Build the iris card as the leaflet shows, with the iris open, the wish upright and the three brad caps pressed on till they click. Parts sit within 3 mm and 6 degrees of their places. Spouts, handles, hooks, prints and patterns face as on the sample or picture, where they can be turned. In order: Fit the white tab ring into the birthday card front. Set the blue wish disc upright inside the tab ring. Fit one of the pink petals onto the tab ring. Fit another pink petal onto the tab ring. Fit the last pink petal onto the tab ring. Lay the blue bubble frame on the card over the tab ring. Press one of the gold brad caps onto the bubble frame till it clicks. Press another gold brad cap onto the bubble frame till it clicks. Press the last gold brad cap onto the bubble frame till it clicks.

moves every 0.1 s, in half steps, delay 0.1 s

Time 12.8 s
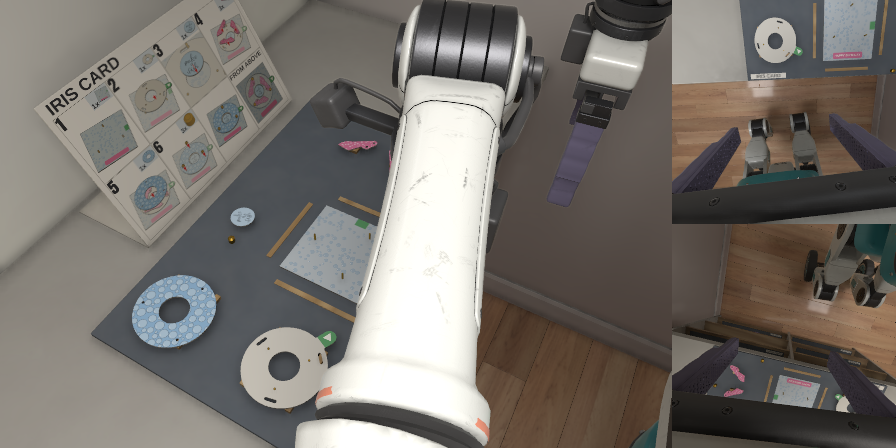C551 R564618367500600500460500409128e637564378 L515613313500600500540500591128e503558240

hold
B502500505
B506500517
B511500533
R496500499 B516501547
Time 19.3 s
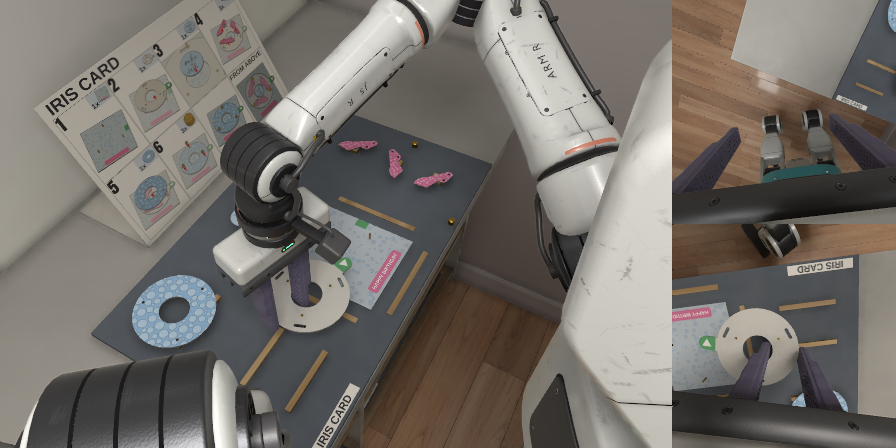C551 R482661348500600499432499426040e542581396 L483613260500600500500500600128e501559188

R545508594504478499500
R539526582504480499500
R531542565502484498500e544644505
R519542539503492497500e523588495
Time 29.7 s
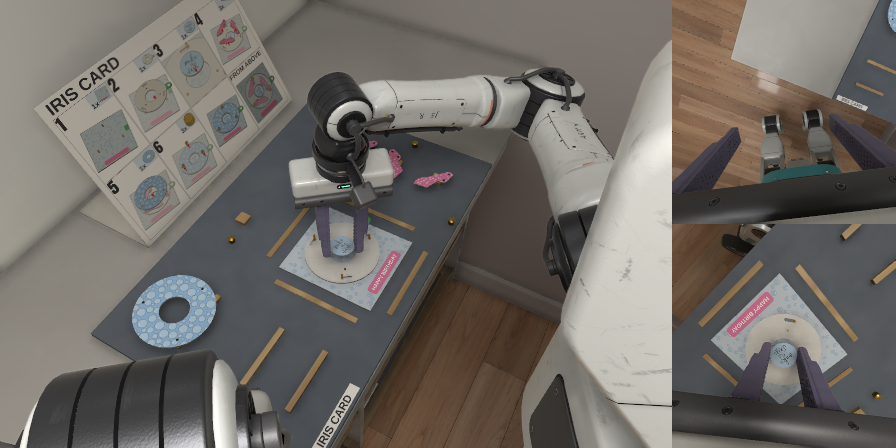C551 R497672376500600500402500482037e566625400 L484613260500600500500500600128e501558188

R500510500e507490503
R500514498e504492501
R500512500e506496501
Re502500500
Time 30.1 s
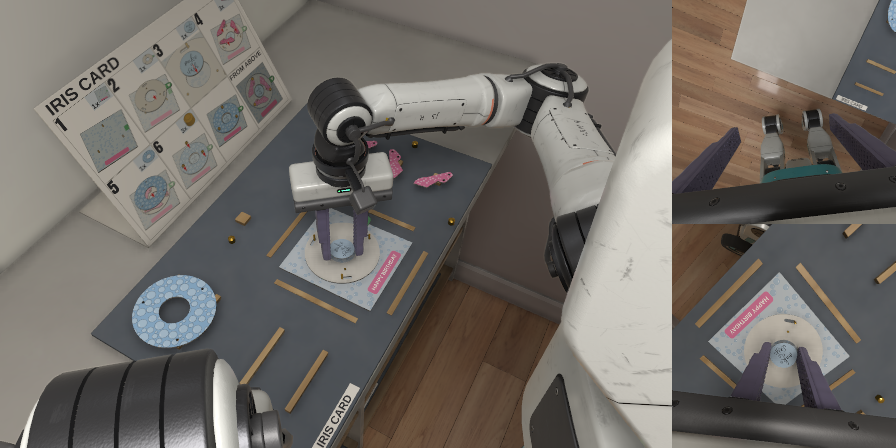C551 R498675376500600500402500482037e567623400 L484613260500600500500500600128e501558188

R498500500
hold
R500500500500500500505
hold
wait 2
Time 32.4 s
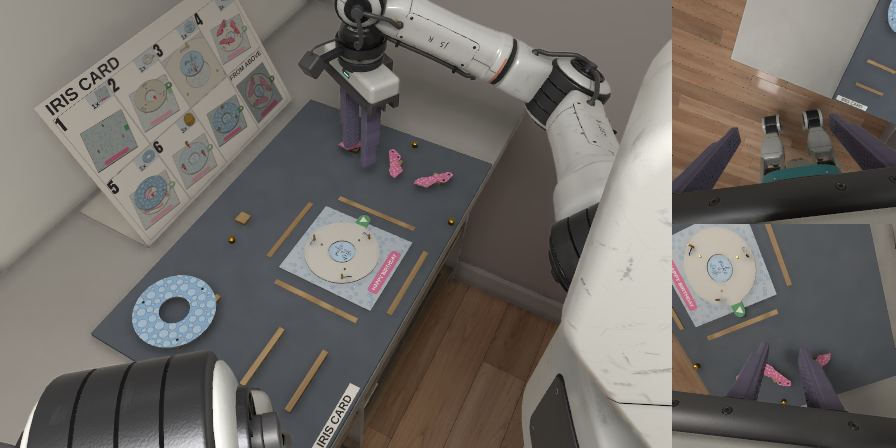C551 R505661421500600498462501593042e572620400 L484613260500600500500500600128e501558188

R513526579504554499500
R506530548504534499500
R502528516502514500500
R498516502502504502500
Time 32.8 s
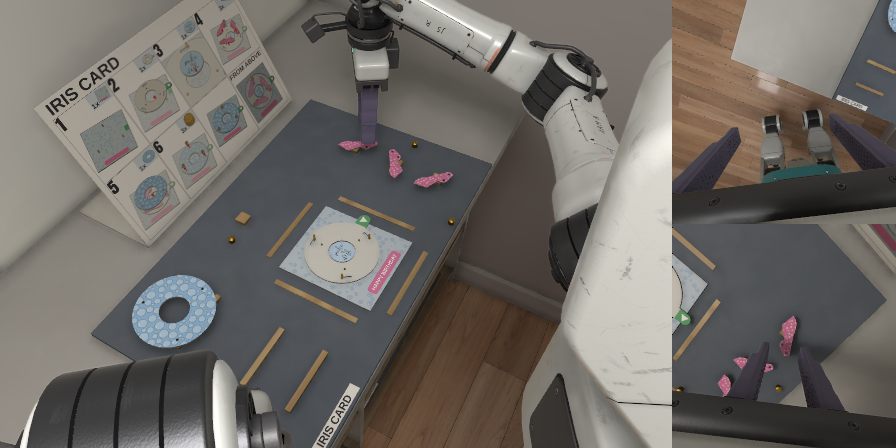C551 R508667435500600499496501600042e571620401 L484613260500600500500500600128e501558188

hold
hold
hold
R498510498500500500483
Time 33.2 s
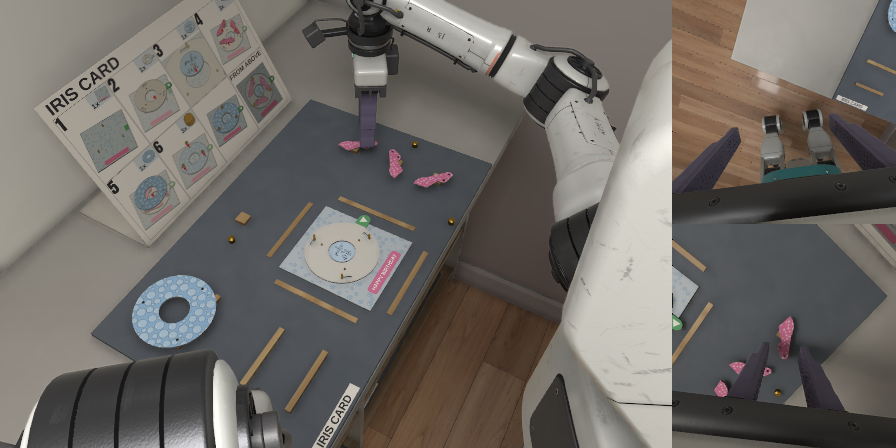C551 R508668435500600500497500600042e572621400 L483613260500600500500500600128e501558188

R498518498500498500500
R500522498
R500522500
R500518500
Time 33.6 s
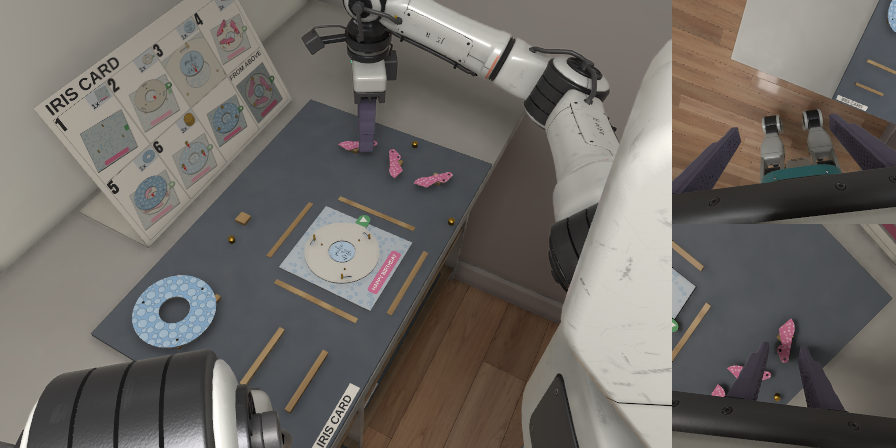C551 R507672434500600500496500600028e572621400 L484613260500600500500500600128e501558188

R500514500
R500508500
hold
hold
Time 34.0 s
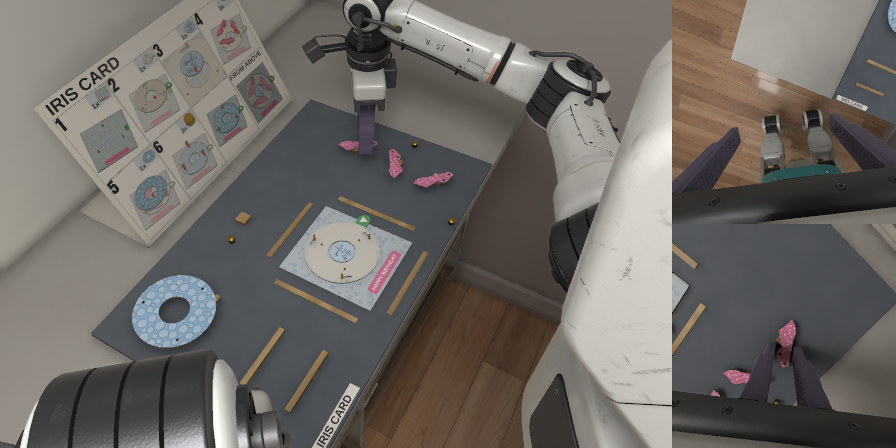C551 R507675434500600500496500600025e572622400 L484613260500600500500500600128e501558188

R500500500500500500497
hold
R500500500500500500496
hold
R500500500500500500497
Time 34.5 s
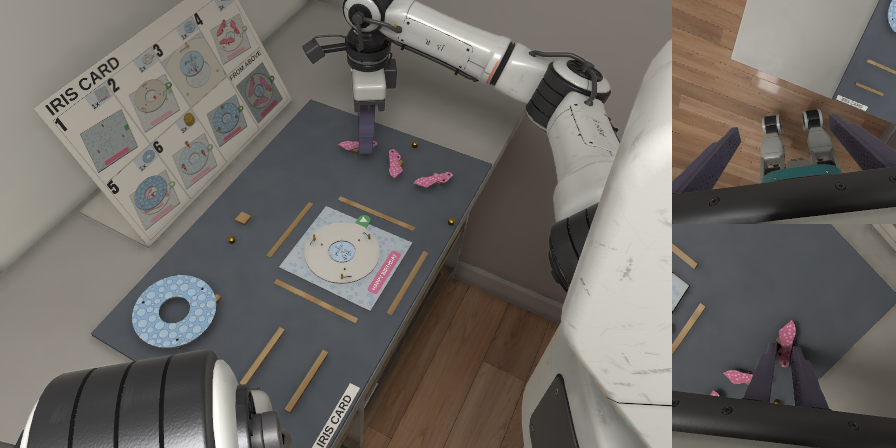C551 R507675434500600500496500600021e572622400 L484613260500600500500500600128e501558188

hold
hold
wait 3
R500482500
R499462496500502500500
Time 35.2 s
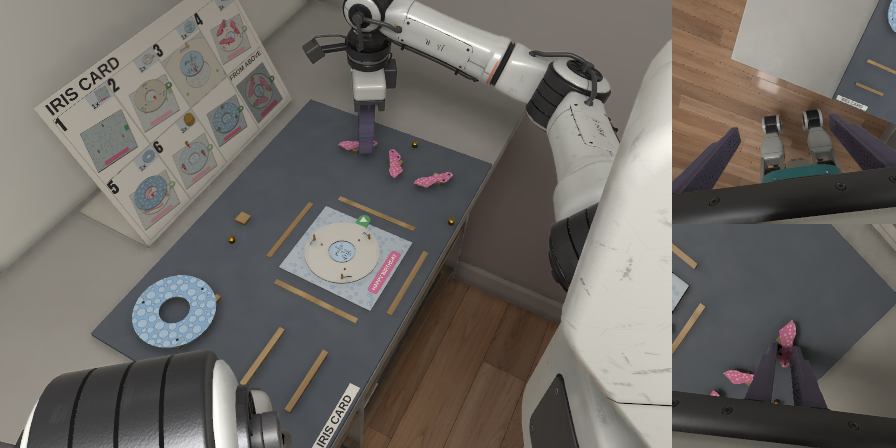C551 R507673434500600500496500600020e572622400 L483613260500600500500500600128e501558188

R498448472500506500500
R496444444500512500500
R494458417500518498500
R494478399498520498500
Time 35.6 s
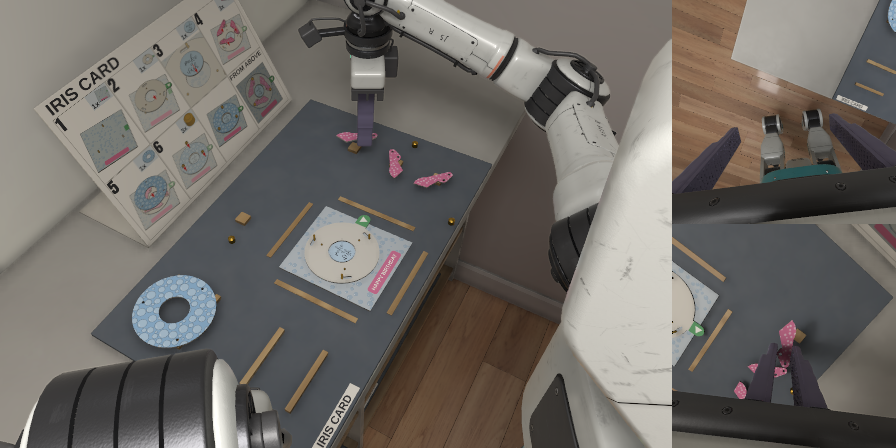C551 R506662420500600500507500600020e572622400 L484613260500600500500500600128e501558188

R494494389496520501500e511510495
R493500387496520501500e514494499
R493504387496522499500e509486502
R492510389496520499500
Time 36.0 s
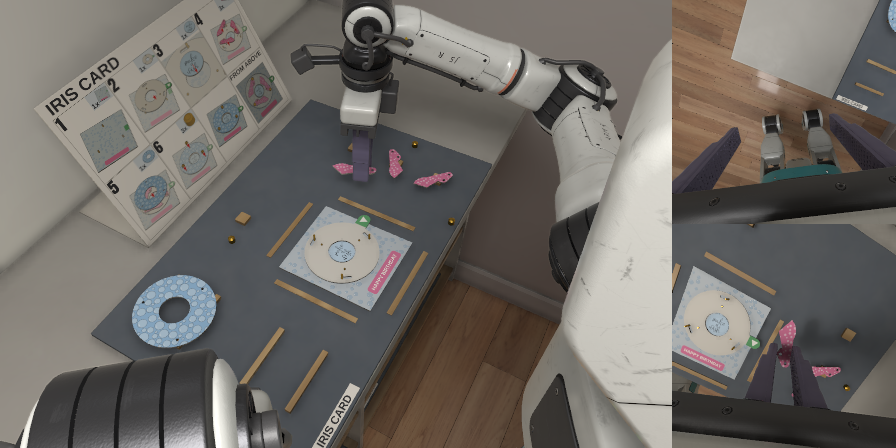C551 R505662399500600500521500598020e575622399 L484613260500600500500500600128e501558188

R493528403496518499500
R496542425496514499500
R497542458496508501500
R498534484496504501500
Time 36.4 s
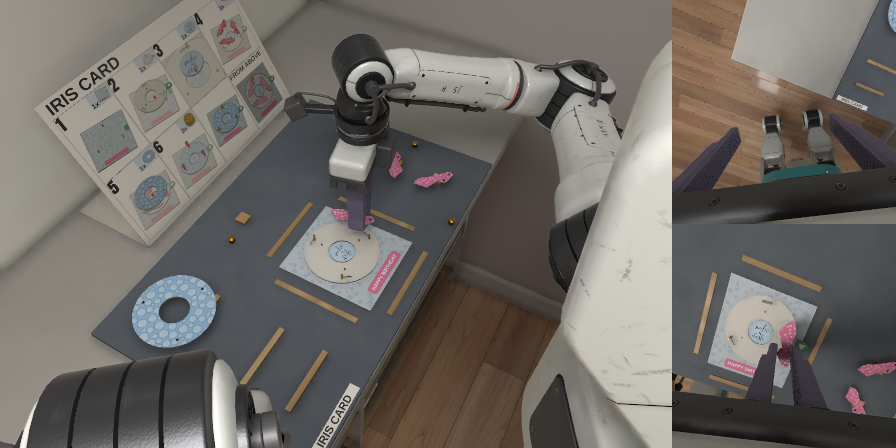C551 R504669384500600499530501595020e574622399 L483613260500600500500500600128e501558188

R499520496
hold
R500502500
hold
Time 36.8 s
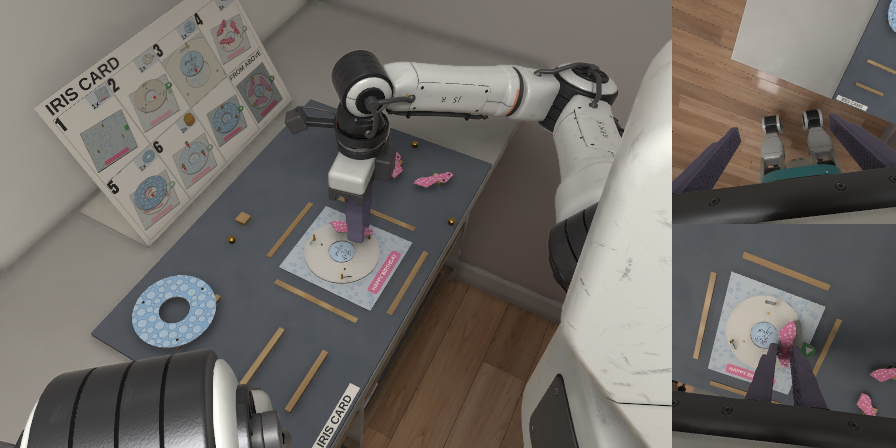C551 R504671383500600497531503595020e575623399 L484613260500600500500500600128e501558188

hold
R500500500498500500500
R500500500494500501500
R500502500
R500504500
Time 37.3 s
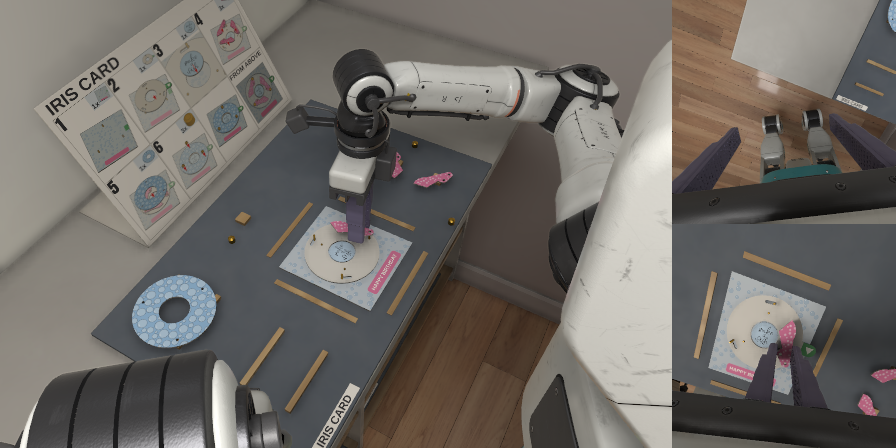C551 R504672383499600494531506595020e576624399 L484613260500600500500500600128e501558188

R500506500
R500510500
R500512500
R500512500
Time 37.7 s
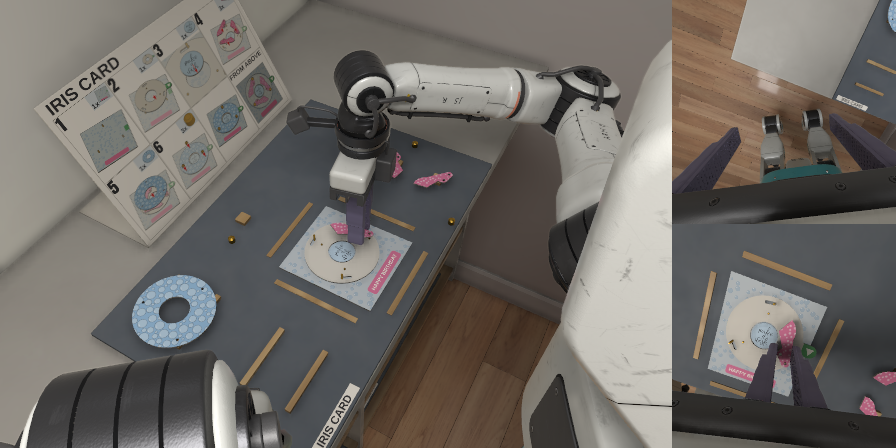C551 R504673383499600495531505595020e576624399 L484613260500600500500500600128e501558188

hold
R500502500
hold
hold
R500500500500500500505
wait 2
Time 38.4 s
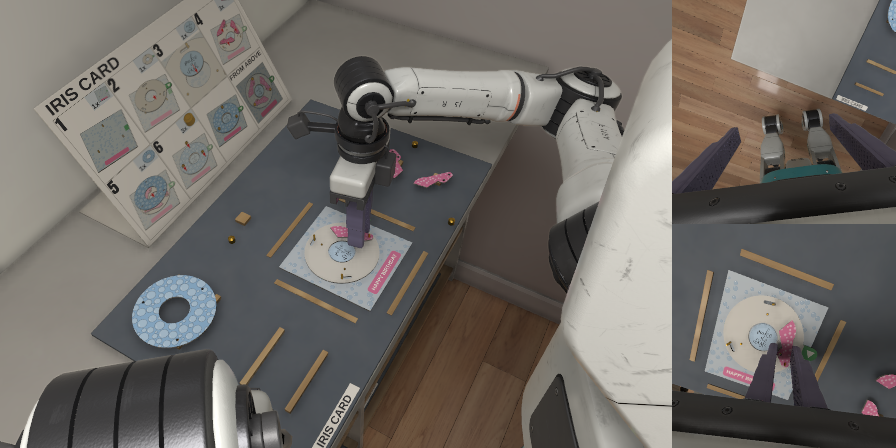C551 R504674383499600495531505595020e577624399 L484613260500600500500500600128e501558188

hold
hold
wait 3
R500484502
R503466505500496500500
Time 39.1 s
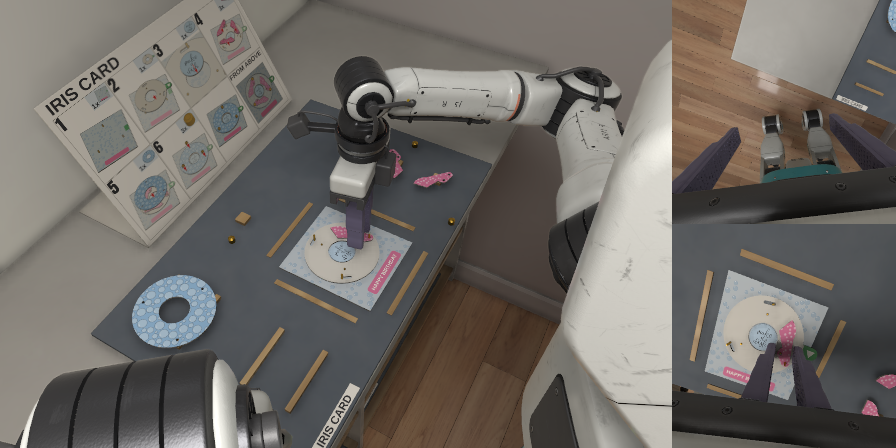C551 R504674383499600495531505595025e576624399 L484613260500600500500500600128e501558188

R519452520502484500500
R540450540502472502500
R559466561502462502500e537520484
R569484573504456499500e555508482
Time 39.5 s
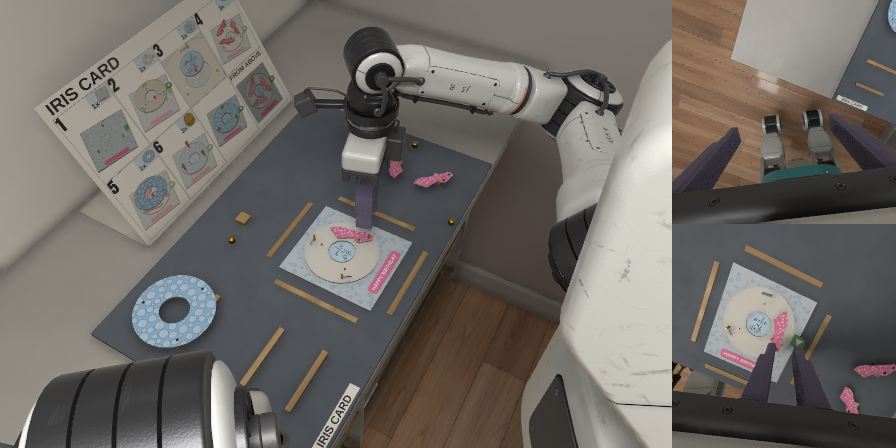C551 R510664389498600495516505599025e581627397 L483613260500600500500500600128e501558188

R574496576506454499500e567496479
R574504576506456499500e564498476
R569512571506460499500e552506474
R558520559506468499500e542506476
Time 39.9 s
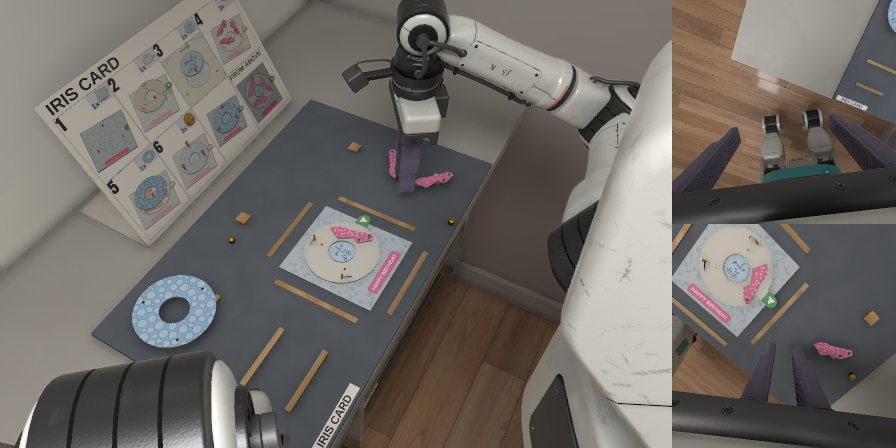C551 R526664406499600498483502599025e594628391 L484613260500600500500500600128e501558188

R534526535503480497500
R511526512
R500516502502498500500
hold
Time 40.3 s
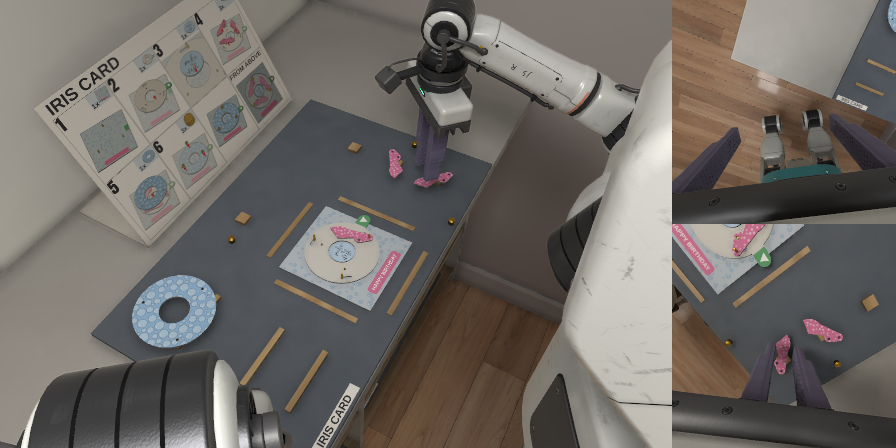C551 R532669412500600500471500596025e598629389 L483613260500600500500500600128e501558188

hold
hold
R500508498500500500504
R499516496
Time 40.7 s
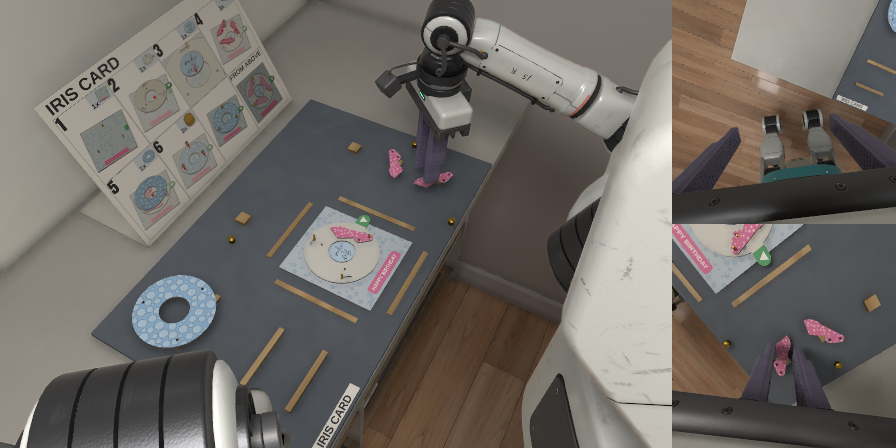C551 R532669412500600500471500596025e598629389 L483613260500600500500500600128e501558188

R500520498
R500520498
R500518500
R500514500
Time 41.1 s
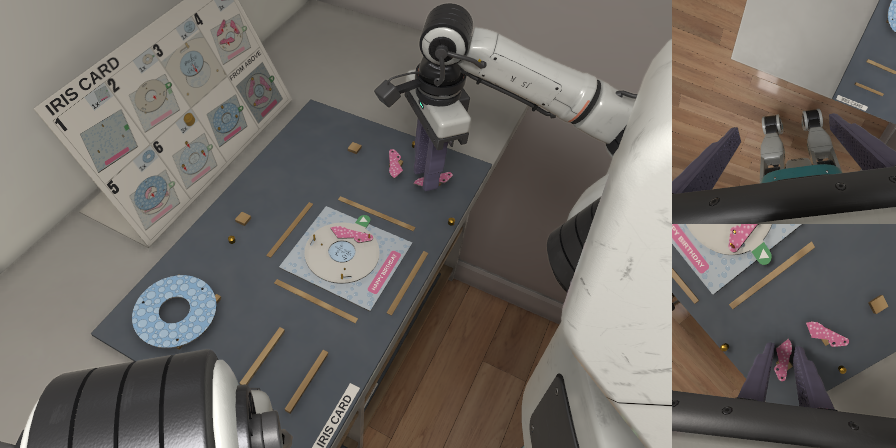C551 R532673411500600500471500596029e599630388 L484613260500600500500500600128e501558188

R500508500
hold
hold
R500500500500500500497
R500500500500500500496
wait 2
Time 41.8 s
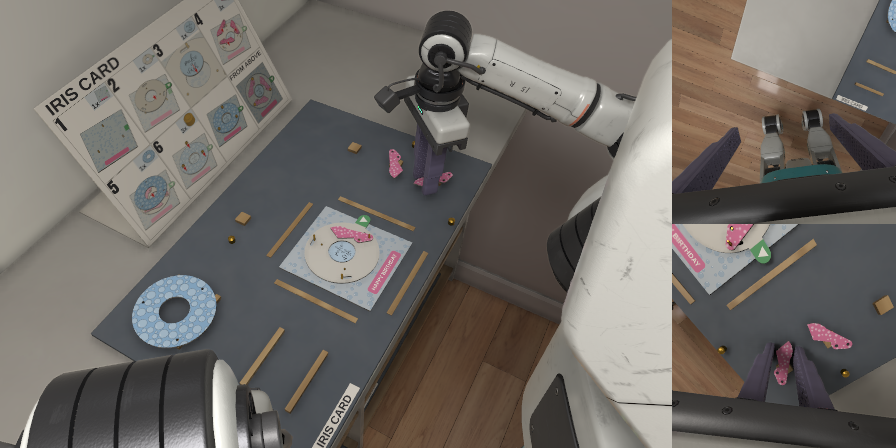C551 R532675411500600500471500596029e599630388 L484613260500600500500500600128e501558188

hold
R500500500500500500497
hold
hold
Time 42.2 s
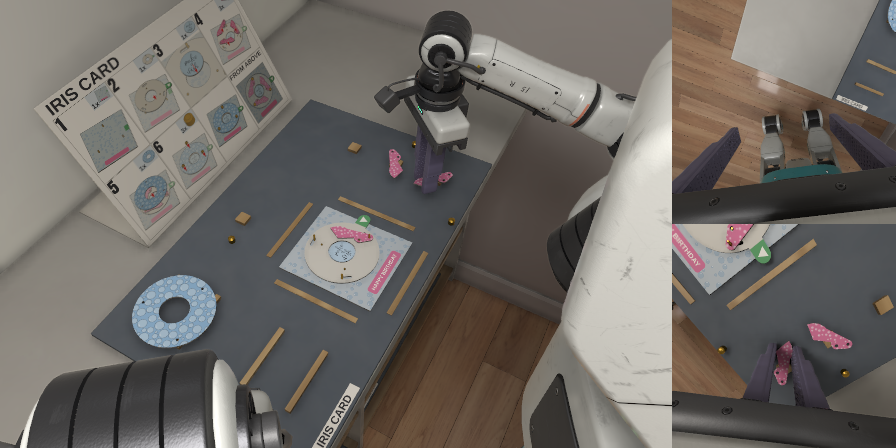C551 R532675411500600500471500596022e599630388 L484613260500600500500500600128e501558188

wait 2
R500484500500498500500
R498466498500494500500
R484450485500478500500
R466442469500460500500
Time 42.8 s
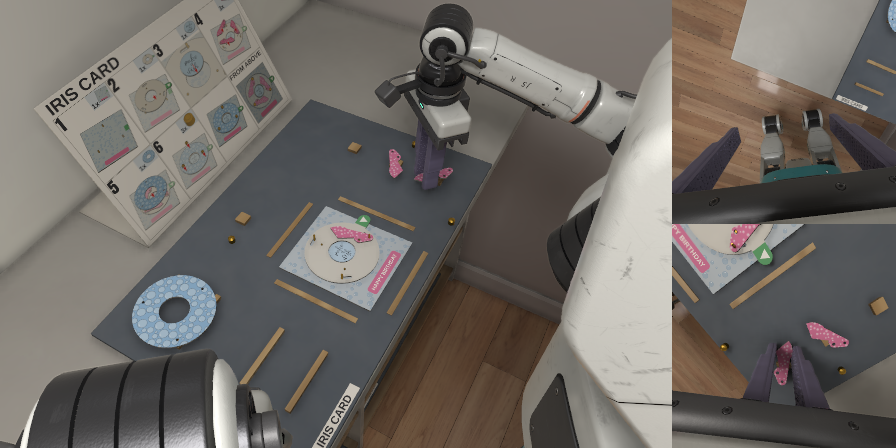C551 R530668410500600500463500593022e597629389 L484613260500600500500500600128e501558188

R446456450500444500500
R432476435500434498500
R425490429500428498500
R422498427498426500500e435476529
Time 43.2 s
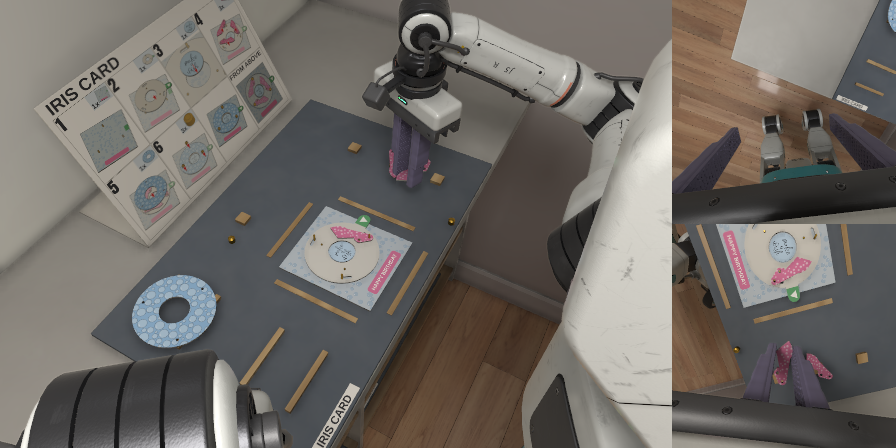C551 R519662399501600501429500571022e585623396 L484613260500600500500500600128e501558188

R424500427498424500500e430474526
R422502427498424502500e427468522
R422504427498426502500e420458518
R427512430500432500500e421452513
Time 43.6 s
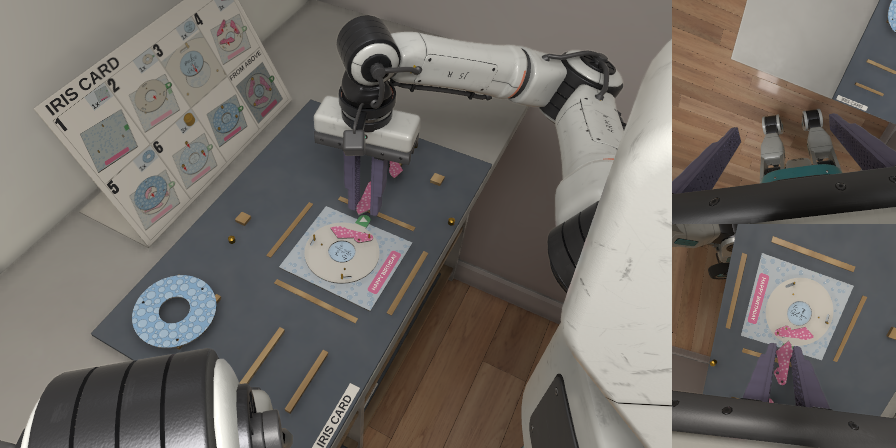C551 R502662383500600500402500521022e569615402 L484613260500600500500500600128e501558188

R440528444498444500500
R456544460498456502500
R477542479498472502500
R492532493498488502500
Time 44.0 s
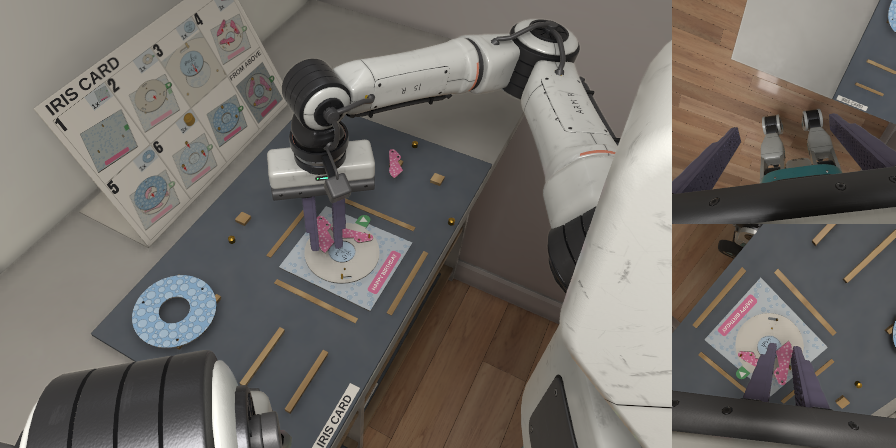C551 R490669372501600501402501481022e558608403 L483613260500600500500500600128e501558188

R498516500
hold
hold
R500502502
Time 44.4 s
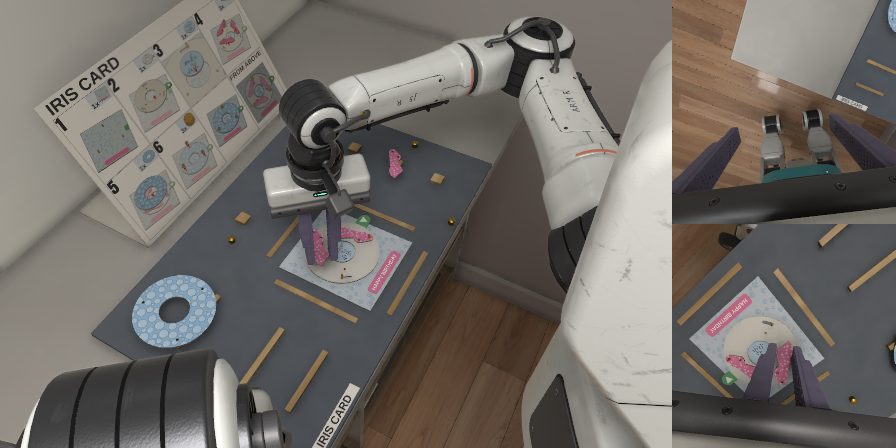C551 R490672372500600500402500478022e558608403 L484613260500600500500500600128e501558188

R500504502500500500500
R500508502
R500510500
R500512500
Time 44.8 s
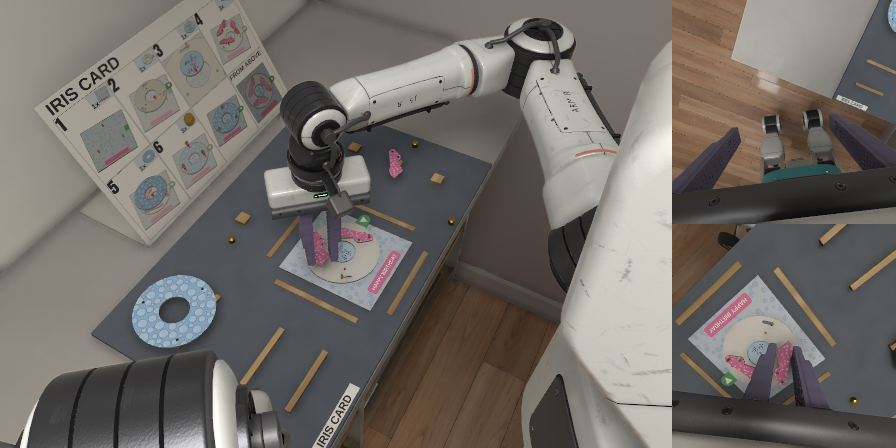C551 R490673372500600500402500478022e559608403 L483613260500600500500500600128e501558188

R500512500
R500508500
hold
R500500500
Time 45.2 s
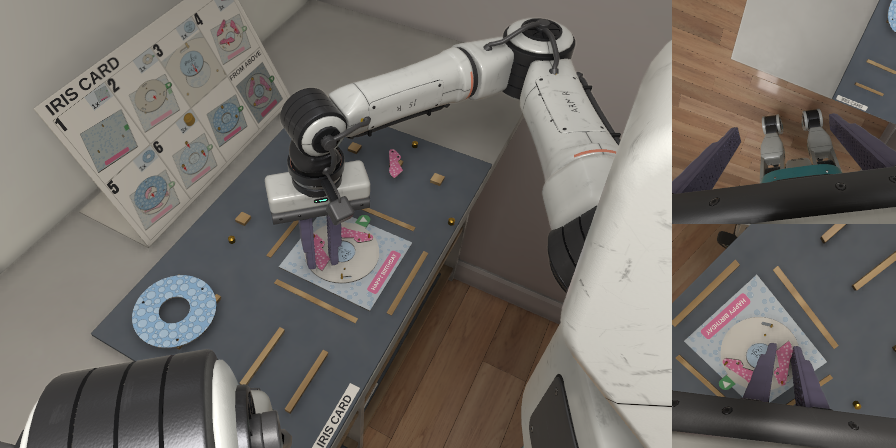C551 R490675372500600500402500478022e559608403 L484613260500600500500500600128e501558188

hold
R500500500500500500505
hold
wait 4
R500482500500506500500
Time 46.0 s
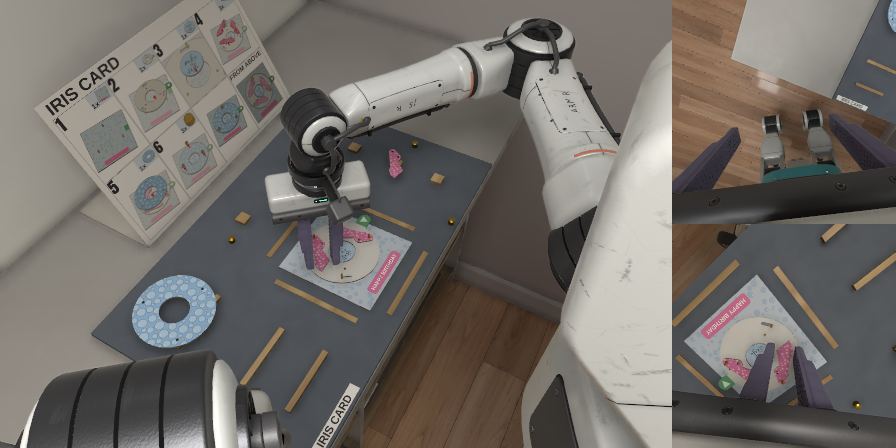C551 R490675372500600500402500478027e559608403 L484613260500600500500500600128e501558188

R502464502500516500500
R508452510500542500500
R515450523500570500500
R522462536500584500500
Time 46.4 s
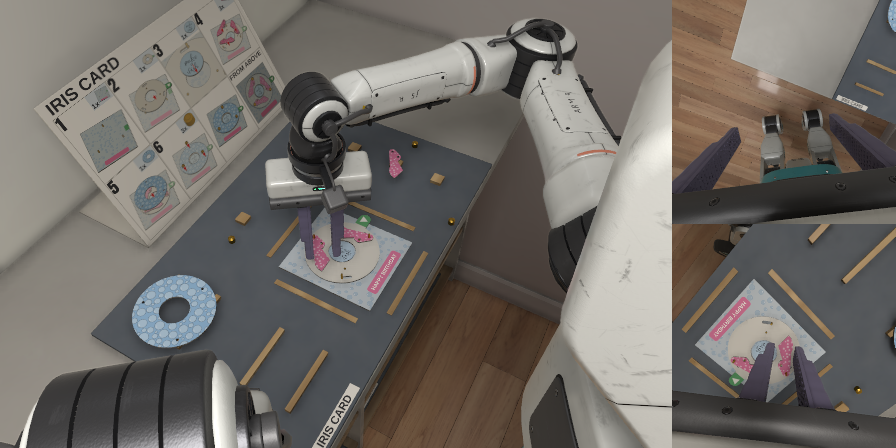C551 R491667374500600500400500501027e561610402 L483613260500600500500500600128e501558188

R528478545500586500500
R529490547500586498500
R528494545500586498500
R528496543500586500500
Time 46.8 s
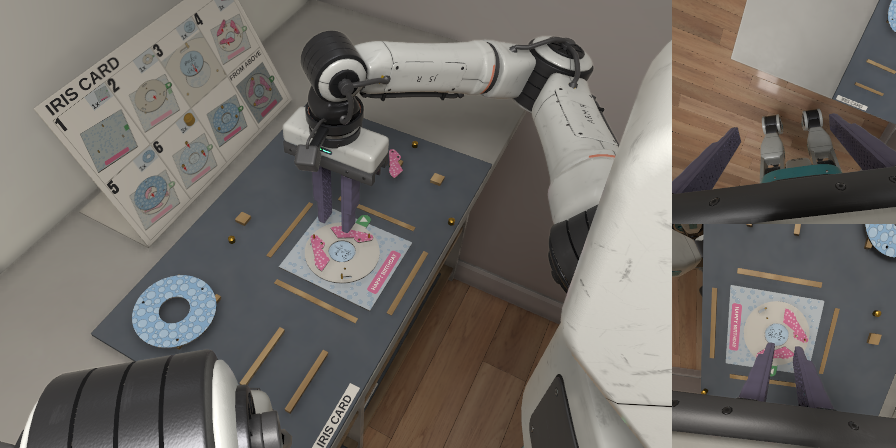C551 R497662383500600500422500562027e567617401 L484613260500600500500500600128e501558188

R526498541500586500500
R525500540500584500500
R525500540502584500500e523514493
R526500541502586498500e523506495
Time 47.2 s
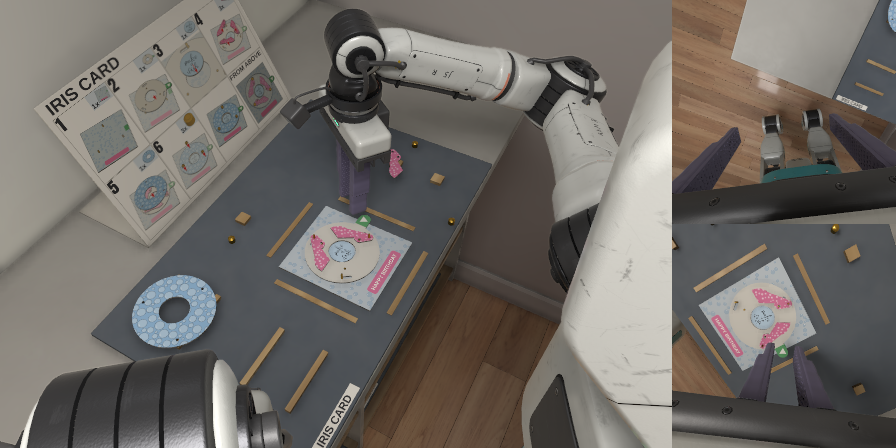C551 R503662392499600499475500597027e573623400 L483613260500600500500500600128e501558188

R526500541500586498500e519512494
R526500541500586500500e517518492
R526500541502586500500e521510493
R528500541500586500500e525500494
